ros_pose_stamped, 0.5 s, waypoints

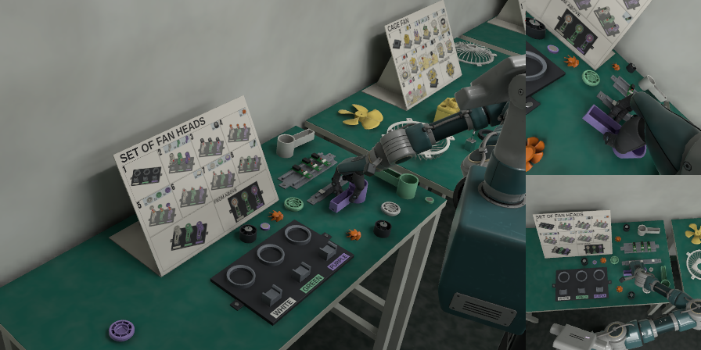R 375 -417 38, 1 0 -100, 96 -27 1, 20, tips 15 28 124, 24 64 126, 6 63 125, -10 41 64, -21 39 58. Base. Camera 164 956 1035, 26 -78 -57, -93 -36 7
pose: {position: {x: 0.3754, y: -0.4166, z: 0.0380}, orientation: {x: 0.796, y: 0.605, z: 0.002, w: 0.003}}
gripper: {position: 0.0202}
thumb: {thumb_x: 0.0148, thumb_y: 0.0282, thumb_z: 0.1245}
index: {index_x: 0.0236, index_y: 0.0640, index_z: 0.1258}
middle: {middle_x: 0.0061, middle_y: 0.0627, middle_z: 0.1255}
ring: {ring_x: -0.0097, ring_y: 0.0405, ring_z: 0.0641}
little: {little_x: -0.0212, little_y: 0.0390, little_z: 0.0577}
base: {forward: 0.0000, left: 0.0000, turn_left: 0.000}

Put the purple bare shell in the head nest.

pose: {position: {x: 0.3765, y: -0.4063, z: 0.0620}, orientation: {x: 0.772, y: 0.635, z: 0.000, w: 0.004}}
gripper: {position: 0.0045}
thumb: {thumb_x: 0.0169, thumb_y: 0.0470, thumb_z: 0.1185}
index: {index_x: 0.0225, index_y: 0.0536, index_z: 0.1221}
middle: {middle_x: 0.0056, middle_y: 0.0526, middle_z: 0.1214}
ring: {ring_x: -0.0096, ring_y: 0.0405, ring_z: 0.0593}
little: {little_x: -0.0208, little_y: 0.0398, little_z: 0.0536}
base: {forward: 0.0000, left: 0.0001, turn_left: 0.000}
